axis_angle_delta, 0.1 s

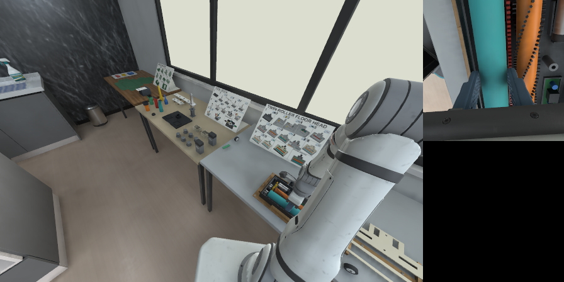R 349 -174 64, -7 1 -100, 77 -64 -6, 37. Base. Camera 7 160 735, 74 9 -66, 12 -99 0

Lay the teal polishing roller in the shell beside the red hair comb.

position: 0.1 0.2 -0.3; gripper: 3.2
base: 0.0 0.0 0.0
